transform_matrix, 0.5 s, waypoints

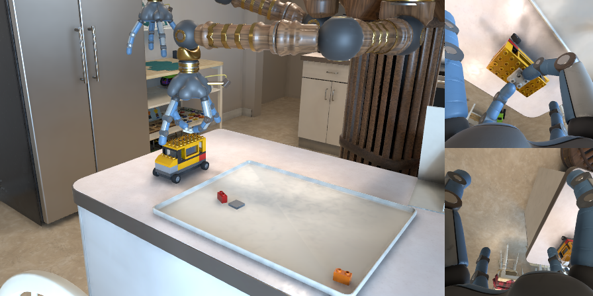R 752 -351 1233, 0 0 -100, 0 100 0, 195, tips 0 -110 179, 109 0 179, 0 109 179, -109 0 179. L 774 150 1050, -1 -1 -100, -49 87 -1, 25, tips 0 22 162, 129 0 171, 0 -22 163, -115 0 177. Base. Camera 1128 1309 1439, -35 -87 -35, -93 37 1
right matrix: -1.000 0.001 -0.003 0.752 0.001 1.000 -0.001 -0.351 0.003 -0.001 -1.000 1.233; gripper: 0.195; thumb: 0.000 -0.110 0.179; index: 0.109 0.000 0.179; middle: 0.000 0.109 0.179; ring: -0.109 0.000 0.179
left matrix: -0.870 -0.492 -0.013 0.774 -0.492 0.870 -0.014 0.150 0.018 -0.006 -1.000 1.050; gripper: 0.025; thumb: 0.000 0.022 0.162; index: 0.129 0.000 0.171; middle: 0.000 -0.022 0.163; ring: -0.115 0.000 0.177
base: 0.000 0.000 0.000

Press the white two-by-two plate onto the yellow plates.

right matrix: -1.000 0.001 -0.002 0.751 0.001 1.000 -0.001 -0.350 0.002 -0.001 -1.000 1.233
left matrix: -0.870 -0.494 0.004 0.793 -0.494 0.869 -0.014 0.142 0.003 -0.014 -1.000 1.032; gripper: 0.011; thumb: 0.000 0.020 0.161; middle: 0.000 -0.016 0.159
